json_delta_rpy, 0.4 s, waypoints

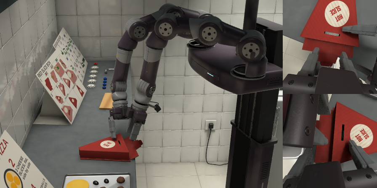R 474 -92 948, 8 57 -82, 97 16 21, 90. L 453 -41 978, 29 -2 -96, -8 -100 0, 52. Base. Camera 918 1355 1824, -31 -86 -41, -94 34 0

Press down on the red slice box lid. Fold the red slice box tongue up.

{"right": {"position": {"x": -3.0, "y": 0.6, "z": -4.6}, "rotation": {"roll": -0.3, "pitch": 1.4, "yaw": -0.1}, "grip": 0.95}, "left": {"position": {"x": -3.4, "y": -0.8, "z": -0.1}, "rotation": {"roll": -0.2, "pitch": -0.9, "yaw": 0.1}, "grip": 0.58}, "base": {"forward": 0.0, "left": -0.1, "turn_left": 0.0}}
